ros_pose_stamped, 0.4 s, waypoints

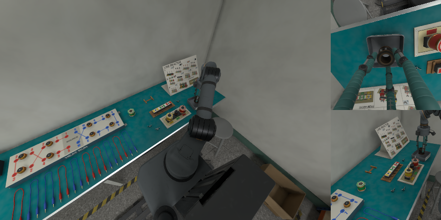R 413 -537 86, 0 -1 -100, -50 87 -1, 55. Camera 1 125 828, 50 -35 -79, -58 -82 0
pose: {position: {x: 0.4133, y: -0.5365, z: 0.0862}, orientation: {x: 0.257, y: -0.966, z: 0.003, w: 0.002}}
gripper: {position: 0.0550}

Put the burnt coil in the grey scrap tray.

pose: {position: {x: 0.4144, y: -0.5371, z: 0.0505}, orientation: {x: 0.258, y: -0.966, z: 0.006, w: -0.001}}
gripper: {position: 0.0458}
